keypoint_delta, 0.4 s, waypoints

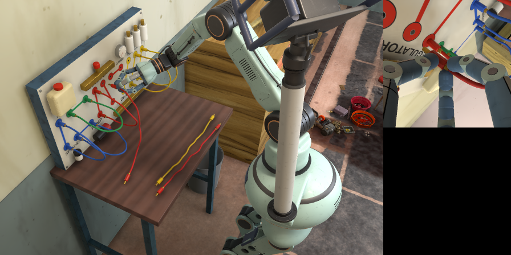R -268 884 1131, -85 28 -44, 50 20 -84, 11, tips 0 -20 147, 9 3 145, -9 4 145. Base. Camera 1948, 0 70 72, 100 -1 0

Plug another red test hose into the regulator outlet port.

R486501507505501491495497509t500498499i496499498m504499498 B500500500
